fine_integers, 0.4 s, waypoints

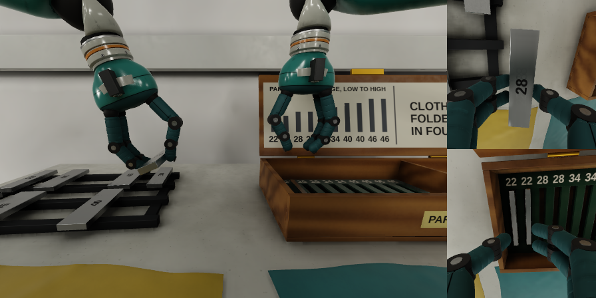R 531 -139 123, 0 1 -100, 0 -100 -1, 25, tips 0 -22 145, 12 21 147, -12 21 146. L 489 106 107, 3 -36 -93, 5 -93 36, 21, tips 0 19 145, 12 -19 147, -12 -19 147. Base. Head 0 12. Camera 198 0 183, 98 0 -21, 0 -100 0
53096,-13937,12339,-31297,-39,60,2537,0,-2175,14534,1151,2052,14657,-1152,2092,14629,48891,10558,10701,27749,823,248,2130,0,1908,14450,1152,-1923,14685,-1152,-1942,14650,0,0,0,-5,2111

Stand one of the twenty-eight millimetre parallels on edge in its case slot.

52062,-6969,17584,-31299,-56,94,2609,0,-2211,14531,1151,2095,14653,-1151,2143,14626,48998,8645,12788,23548,556,212,682,0,-1030,12811,1152,688,13488,-1151,559,13563,-1,-13,1,22,2120
